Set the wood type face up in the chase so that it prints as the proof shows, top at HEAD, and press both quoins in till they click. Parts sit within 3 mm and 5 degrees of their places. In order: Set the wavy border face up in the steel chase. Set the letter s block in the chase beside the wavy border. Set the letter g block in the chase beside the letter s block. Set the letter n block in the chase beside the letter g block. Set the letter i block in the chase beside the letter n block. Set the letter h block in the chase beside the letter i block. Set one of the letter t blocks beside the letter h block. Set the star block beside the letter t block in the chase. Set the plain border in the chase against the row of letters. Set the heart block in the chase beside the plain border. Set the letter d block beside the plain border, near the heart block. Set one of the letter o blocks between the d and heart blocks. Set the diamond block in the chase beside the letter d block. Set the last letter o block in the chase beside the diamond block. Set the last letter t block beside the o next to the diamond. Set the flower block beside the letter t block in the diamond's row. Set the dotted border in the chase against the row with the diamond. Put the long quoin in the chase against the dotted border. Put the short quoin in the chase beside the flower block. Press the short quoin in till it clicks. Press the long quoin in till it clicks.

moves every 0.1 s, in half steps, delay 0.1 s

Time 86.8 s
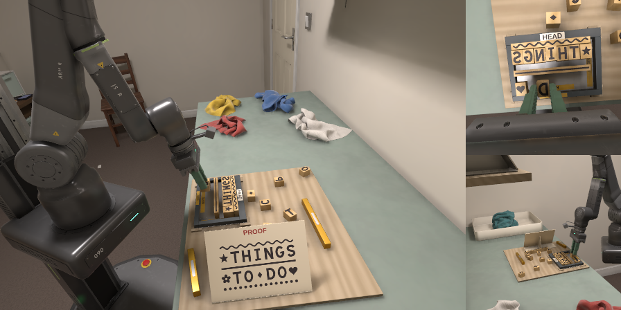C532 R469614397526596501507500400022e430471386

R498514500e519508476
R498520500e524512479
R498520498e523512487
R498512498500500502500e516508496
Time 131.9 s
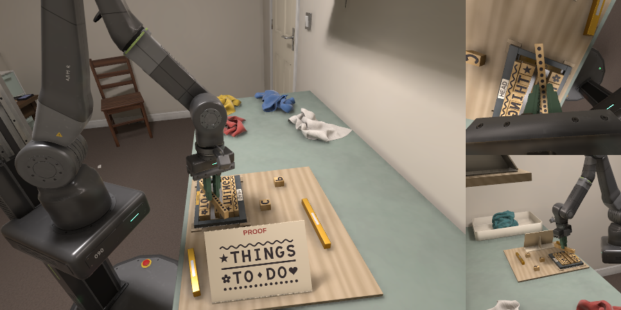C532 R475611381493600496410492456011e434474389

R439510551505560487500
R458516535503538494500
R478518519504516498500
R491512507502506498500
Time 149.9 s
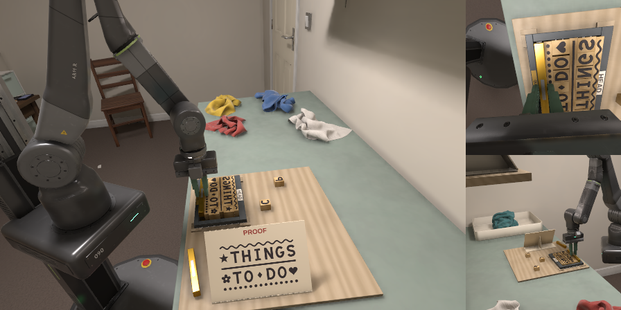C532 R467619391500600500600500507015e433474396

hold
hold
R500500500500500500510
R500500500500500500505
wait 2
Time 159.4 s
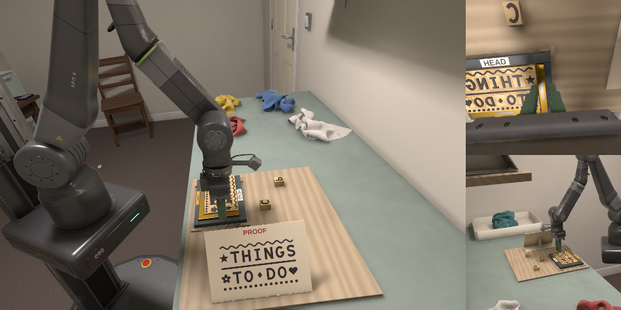C532 R481618371498600500508500400019e441478383

hold
R500500500500500500481
hold
hold
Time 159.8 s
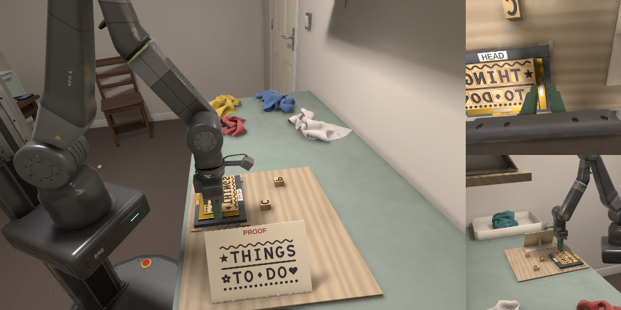C532 R480618370500600500507500400019e440477383

hold
hold
R498504498
R498510498
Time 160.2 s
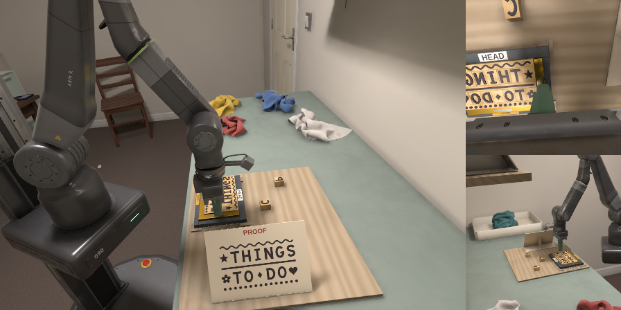C532 R480618370500600500507500400000e440477383

R498514500
R498514500
R500512500
R500516500
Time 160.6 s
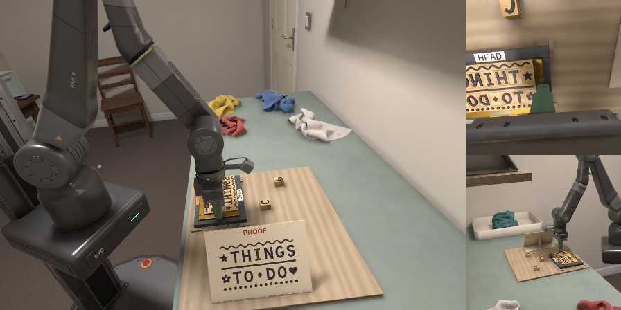C532 R480620370500600500507500400000e443478383

hold
hold
R500500500
R496484502
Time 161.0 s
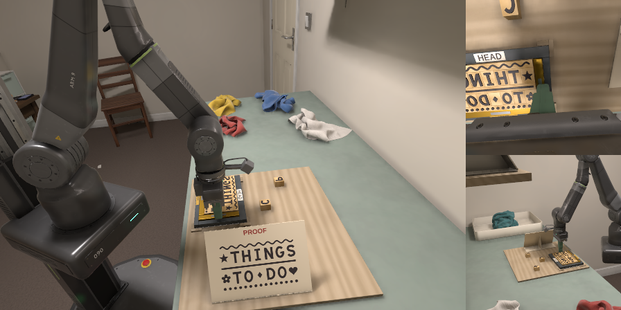C532 R480621370500600500508500400000e443478383

R484474520
R470474540
R460484559
R453494568
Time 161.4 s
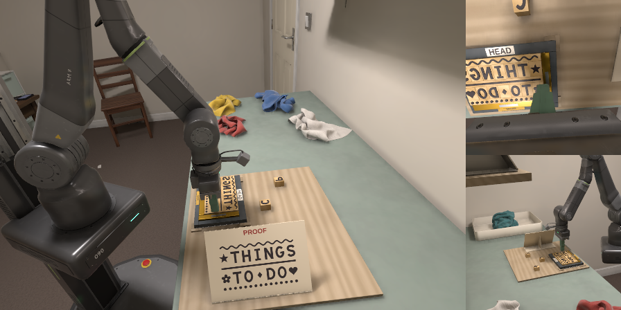C532 R478617374500600500507500400000e437475386

R453502568
R458508559
R472514537502500502500
R484520518
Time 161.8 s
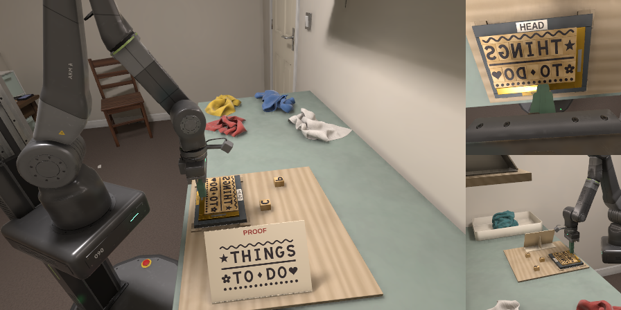C532 R467617389501600499507499400000e431473394

R493520507
R498516502
R500514500
R500518498
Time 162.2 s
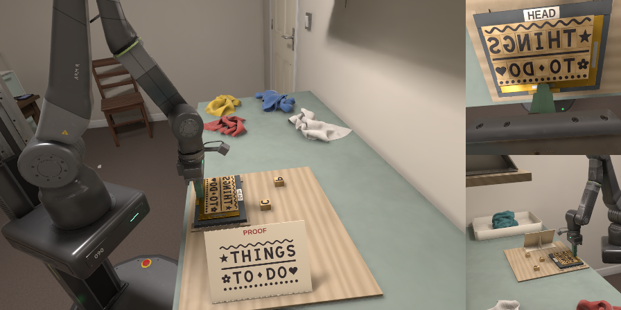C532 R465620392500600500507500400000e434475397

hold
hold
R500496500
R500474500500500500540
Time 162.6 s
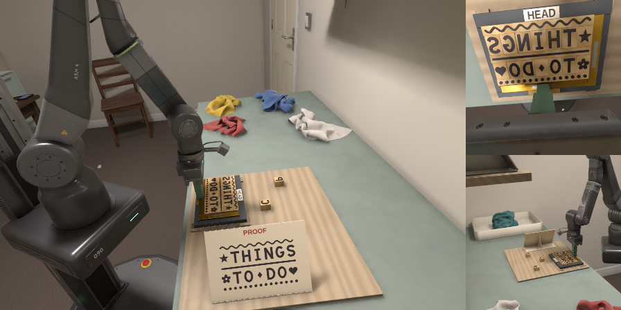C532 R465621392500600500507500400000e434475397

R500448498500500500540
R500430498500500500540
R502416498500500500540
R506408497500500500540
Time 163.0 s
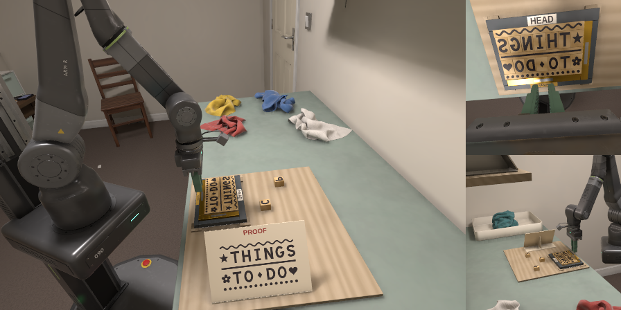C532 R466611392500600500507500400028e423470393

R509406495500500500540
R511408495500500500540
R513416494500500500524
R515426494
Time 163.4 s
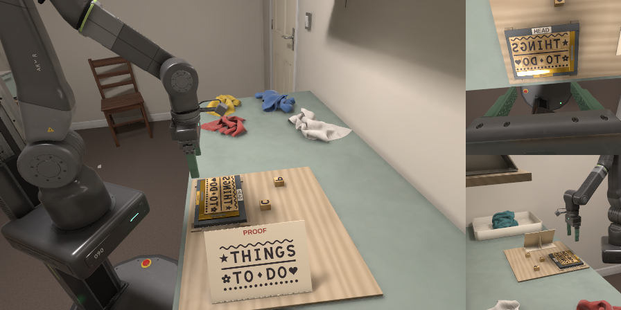C532 R468590391500600500507500400107e404464385

R512446497
R508468497
R504486498
hold
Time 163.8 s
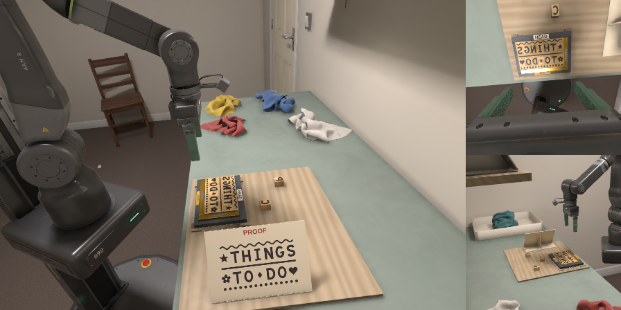C532 R470578391500600500507500400110e397463382

hold
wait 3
R502500500
hold
hold
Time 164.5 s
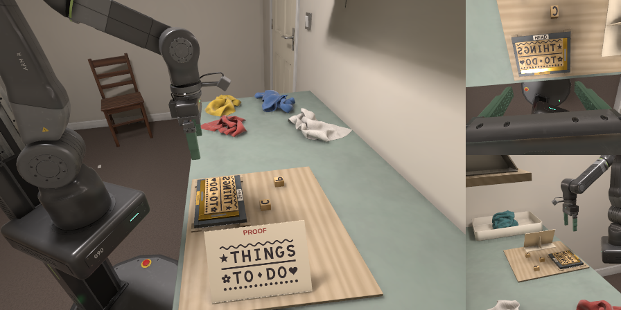C532 R470577390500600500507500400110e397463382

hold
hold
hold
hold
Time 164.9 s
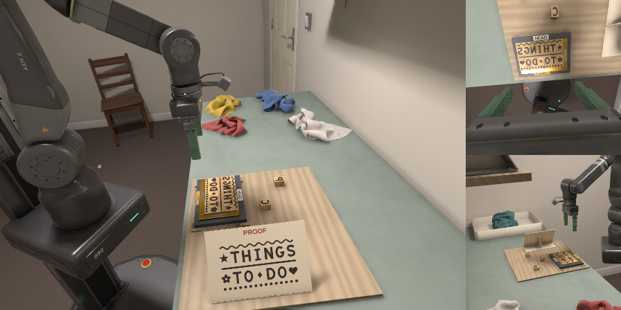C532 R471578391500600500507500400110e397463382

hold
hold
hold
hold
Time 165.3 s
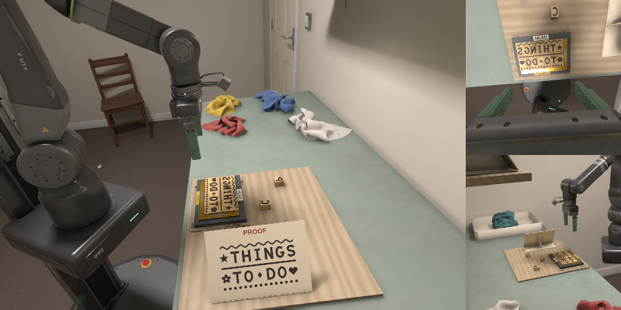C532 R471578391500600500507500400110e397463382

done
